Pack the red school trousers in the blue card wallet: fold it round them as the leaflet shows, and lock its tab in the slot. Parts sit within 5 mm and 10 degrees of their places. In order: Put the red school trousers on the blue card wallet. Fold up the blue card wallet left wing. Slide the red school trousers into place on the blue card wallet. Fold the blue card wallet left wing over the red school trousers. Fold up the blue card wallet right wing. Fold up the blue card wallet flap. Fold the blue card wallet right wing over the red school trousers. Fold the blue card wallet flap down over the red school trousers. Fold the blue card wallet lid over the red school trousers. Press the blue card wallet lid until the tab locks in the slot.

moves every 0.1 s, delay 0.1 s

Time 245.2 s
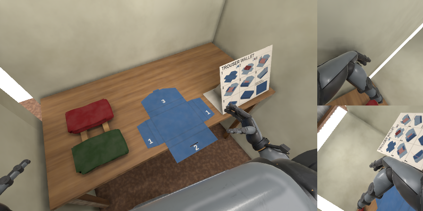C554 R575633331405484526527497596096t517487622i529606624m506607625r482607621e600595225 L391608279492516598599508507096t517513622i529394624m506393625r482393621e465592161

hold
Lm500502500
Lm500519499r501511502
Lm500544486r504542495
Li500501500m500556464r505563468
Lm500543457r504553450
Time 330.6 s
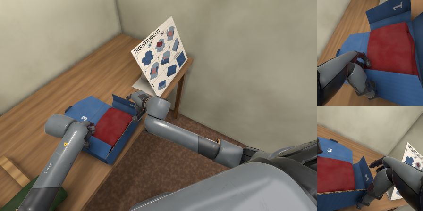C554 R472648357474595517453473584072t519486622i529605624m506544575r487540566e571615280 L421663323507596473522472406029t518485608i527424609m506457575r487459567e413614224

R502504506496511501500 L500507499
R502504505496510501500t499503501 Li501493502
R501505506494509500500t499504501 Lm500499500
R500507507490506499500t499505501
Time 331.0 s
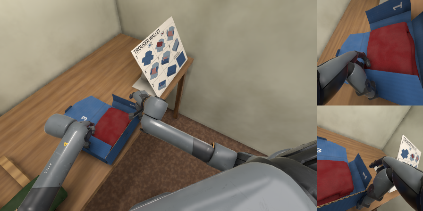C554 R474649359475596515467477592073t519485621i529605624m506544575r487540566e566617278 L421663323507596473522472406029t518485608i527423609m506457575r487459567e413614224

R499508507487502497500
R498509507486499497500t500505501
R496508507486496497500t500504501
R492505504492488499500 Lm500500501
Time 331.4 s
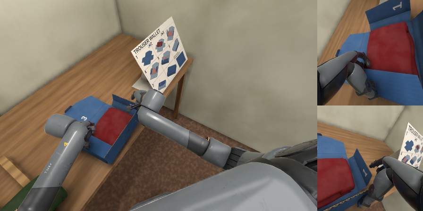C554 R474652361478598499471494596069t517489622i529605624m506544575r487540566e562616283 L421663323507596473522472406029t518485608i527423609m506456575r487459567e413614224

R488501501498481501500t500503501
R486498499502477503500t500504501
R485497498503475504500
R485497496502475503500t501503500
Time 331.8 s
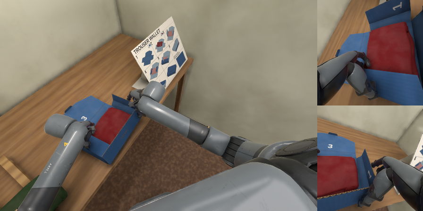C554 R470653360480597489449499586068t517490622i529605624m506544575r487540566e563613290 L421663323507596473522472406029t518485608i527423609m506456575r487459567e413614224

R484499494500476500500t501502500
R483502494497477496500 Li501493503
R482503496494479493500t502502501
R480505498492482490500 L499507499m500500499
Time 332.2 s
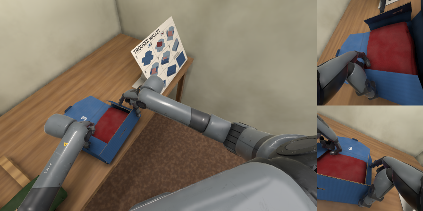C554 R463653357487597481420501559068t516490622i529605624m506544575r487540566e561604303 L421663323507596473522472406029t518485608i527423609m506456575r487459567e413614224

R478507501492486488500t503503501
R477508504495491490500
R476508507498494494500
R478507509500498501500t502502500
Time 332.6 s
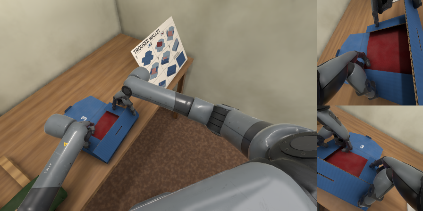C554 R457655358504596471412517544068t517490622i529605624m506544575r487540566e549599311 L421663323507596473522472406029t518485608i527423609m506456575r487459567e413614224

R481506511502501507500t502502500i500501499
R487505511504503511500 L500507499m500501500
R491503509505505512500t500504501
R496502507505506511500i500501500 Lm500501501
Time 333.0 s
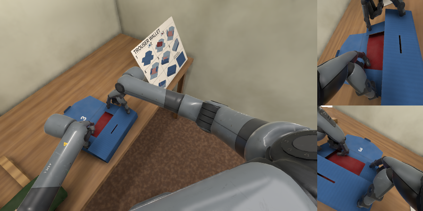C554 R449656362498596474410510543070t519488621i529605623m506544575r487540566e543598312 L421663323507596473522472406030t518485608i527422609m506456575r487459567e413614224

R498500505504506509500
R500501503502504505500t498505502
hold
Rt498505501 Li500495503m500499500
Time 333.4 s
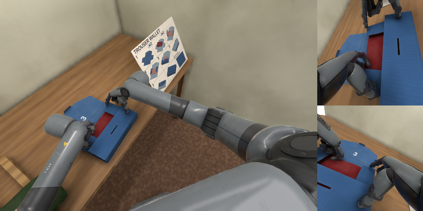C554 R448656363485597479413497549071t519488621i529606623m506544575r487540566e547601309 L421663323507596473522472406029t518485608i527422609m506457575r487459567e413614224

Rt497505500
hold
R499503502
Rt498504501
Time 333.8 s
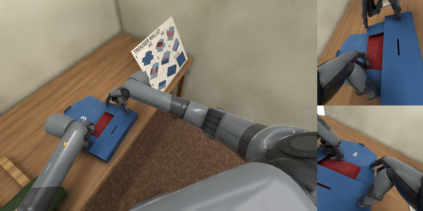C554 R448656363485597479413497550069t518490621i529606623m506544575r487540566e547601309 L421663323507596473522472406030t518485608i527422609m506456575r487459567e413614224

Li500495502
hold
Rt498504501
hold
hold
hold
Li500496502
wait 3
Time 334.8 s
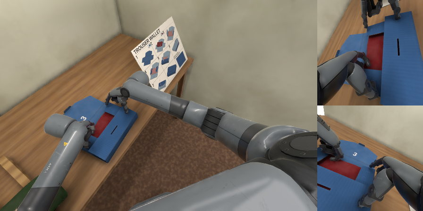C554 R448656363485597479413497550069t517490622i529606623m506544575r487540566e547601309 L421663323507596473522472406030t518485608i527422609m506456575r487459567e413614224

hold
L501507498
hold
Li500496501
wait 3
Li500497502m500500499
hold
hold
Li500497503
Rt499503501
hold
hold
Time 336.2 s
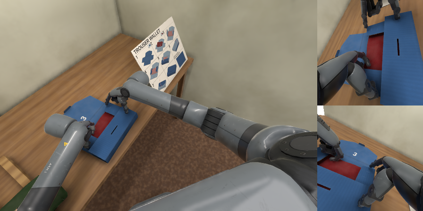C554 R448656363485597479413497550069t517490622i529606623m506544575r487540566e547601308 L421663323507596473522472406029t518485608i527422609m506456575r487459567e413614224

Rt499503500
Rt499502500
Li500497502
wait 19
R497502497505491500500
R494501493510481499500
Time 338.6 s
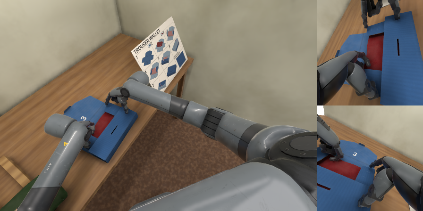C554 R448656363485597479413497550069t517490622i529606623m506544575r487540566e547601308 L421663323507596473522472406029t518485608i527423609m506456575r487459567e413614224

R493501490513476499500
R494501490513476498500
R495503490512478496500
R496504492510481494500
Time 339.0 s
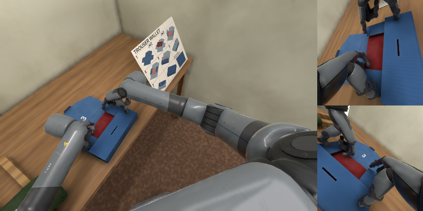C554 R446656360492599492402493520068t517490622i529606623m506544575r487540566e546599311 L421663323507596473522472406029t518485608i527423609m506456575r487459567e414614224

R497507495506488491500 L500507498498499500500
R497508499503495488500t499502500 L500506498499497500500
R498507502501502490500 L499503498501493500500i500497501
R499505504500506493500 L498501499502490501500
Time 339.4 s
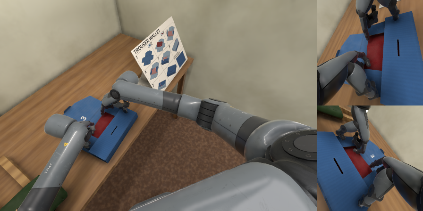C554 R445658357508600502400508501068t517491622i529606623m506544575r487540566e540595314 L421663323508596474524473407029t518485608i527423609m506456575r487459567e414614223

R499503505500509497500 L496499498503490502500
R500502506500510499500 L496497497503491501500
R501501506500509500500 L495498493502494501500
R501501505500507501500e503500500 L495499490i500501500
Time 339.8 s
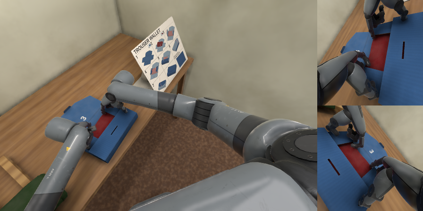C554 R445659359513599500402512515068t517491622i529606623m506544575r487540566e539595313 L420662321509598480537478410031t518485608i527420610m506456575r487459567e417615219

R501501503500505501500 L494501489i500503499
Ri500499500 L494501488
Rt500501500 L495501489i500504499
Ri500499500 L496500491i500504499
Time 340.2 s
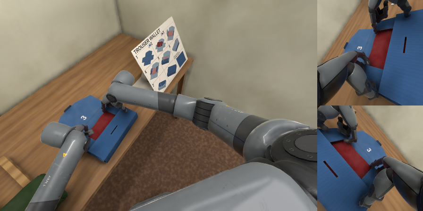C554 R445659360512599499403512520067t517491622i529605623m506544575r487540566e539595313 L418662317509598480538478410031t518485608i527420610m506456575r487459567e416615215

L497500494
Li500504499
Rt500501501 Li500504498
Ri500499500 L500499501
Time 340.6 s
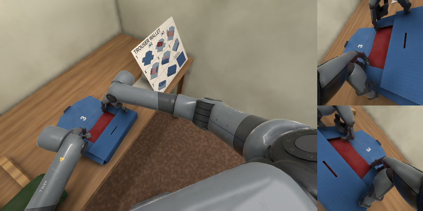C554 R445659360512599499403512520067t517491622i529605623m506544575r487540566e539595313 L417662315509598480537478410030t518485608i527422609m506456575r487459567e416614213

Ri500498501 L501499504
Rt500501500i499496501 L503499508
Ri499495502 L504499510
Ri499494502 L505499509i500500501
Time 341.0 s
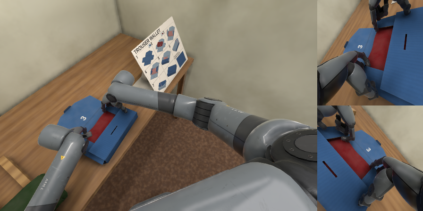C554 R445658360512599499403512520066t517491622i529604624m506544575r487540566e539595313 L417662316509598480538478410028t518485608i527424608m506456575r487459567e416615214

R501503500501499502500i499494501 L504500506i500498501
R501503500501499504500i499494501
R501503500500500505500
R501503500500499505500 L500500501
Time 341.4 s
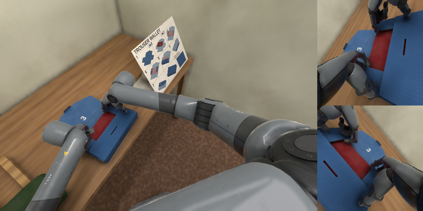C554 R445659360510600500402510519063t517491622i528598625m506544575r487540566e540596313 L419662319509598480538478410029t518485608i527423609m506456575r487459567e417615217

R501503498500496504500i500497501 L501500502
R501503497500494503500 L502499504
R501502497500493505500i500505499 L502497506
R502500497500494508500i501509498 L502494507
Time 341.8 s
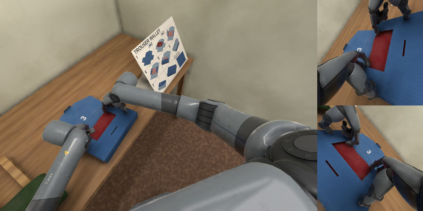C554 R445659359505600500401505515062t517491622i528595626m506544575r487540566e542596313 L419662320509598480538478410029t518485608i527423609m506456575r487459567e417615218

R503499500500499511500i501509498 L502489505
R504499503498504512500 L502485503
R504501507495513509500 L501486501
R504504512491520505500 L500490501
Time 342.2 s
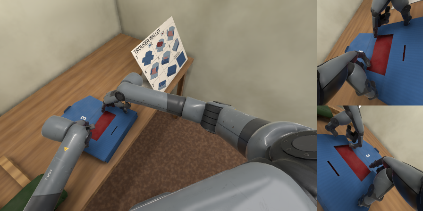C554 R445657359493600499401493513067t518491622i529605624m506544575r487540566e547598312 L420657322509598480538478410029t518485608i527423609m506456575r487459567e416615220

R504506514489524503500 L500494501
R505507514489526502500
R507508513489527501500 L499501500
R509509512488527501500 L500501501
